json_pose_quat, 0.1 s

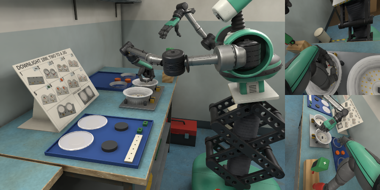R 436 -280 1066, 0 0 -100, 53 85 0, 96, tips 15 -37 106, 21 129 107, 4 131 108, -13 131 104, -31 124 84. L 532 34 854, -6 7 -100, 78 62 0, 0, tips 18 -36 107, 19 -54 108, 7 -44 67, -10 -42 60, -21 -40 54. Base. Camera 279 1168 1229, 22 -91 -36, -97 -24 0
{"right": {"position": [0.436, -0.280, 1.066], "rotation": [0.000, 0.276, 0.961, 0.002], "gripper": 0.096, "thumb": [0.015, -0.037, 0.106], "index": [0.021, 0.129, 0.107], "middle": [0.004, 0.131, 0.108], "ring": [-0.013, 0.131, 0.104], "little": [-0.031, 0.124, 0.084]}, "left": {"position": [0.532, 0.034, 0.854], "rotation": [0.042, -0.433, -0.900, -0.021], "gripper": 0.000, "thumb": [0.018, -0.036, 0.107], "index": [0.019, -0.054, 0.108], "middle": [0.007, -0.044, 0.067], "ring": [-0.010, -0.042, 0.060], "little": [-0.021, -0.040, 0.054]}, "base": [0.000, 0.000, 0.000]}

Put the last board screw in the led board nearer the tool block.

{"right": {"rotation": [0.000, 0.276, 0.961, 0.003], "thumb": [0.015, -0.036, 0.107], "index": [0.022, 0.129, 0.108], "middle": [0.004, 0.130, 0.108], "ring": [-0.013, 0.130, 0.104], "little": [-0.031, 0.125, 0.084]}, "left": {"position": [0.536, 0.008, 0.833], "rotation": [0.041, -0.470, -0.882, -0.022], "thumb": [0.018, -0.039, 0.105], "index": [0.020, -0.051, 0.105], "middle": [0.007, -0.044, 0.068], "ring": [-0.010, -0.041, 0.060]}}
